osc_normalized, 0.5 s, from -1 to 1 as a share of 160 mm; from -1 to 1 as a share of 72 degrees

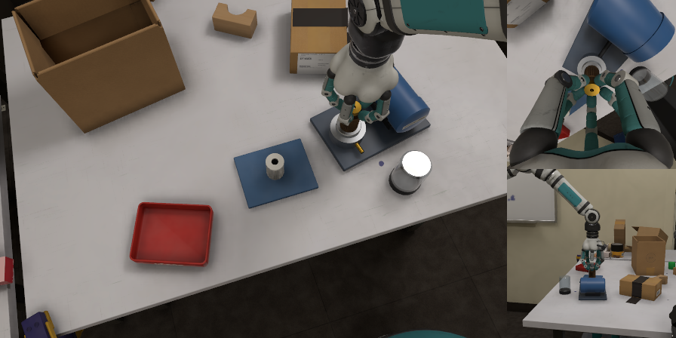R 701 0 117, 0 0 -100, -96 28 0, 24, tips 0 -19 147, 19 -5 146, 13 17 146, -12 16 147, -18 -7 147. Camera 386 280 791, 38 -10 -92, -39 -92 -6

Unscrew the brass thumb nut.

[-0.002, 0.000, -0.002, -0.001, 0.001, -0.758, 0.57, 0.000, -0.034, -0.001, 0.017, -0.008, 0.007, 0.004, 0.008, 0.004, -0.012, 0.022, -0.001, -0.034, -0.006, 0.001]
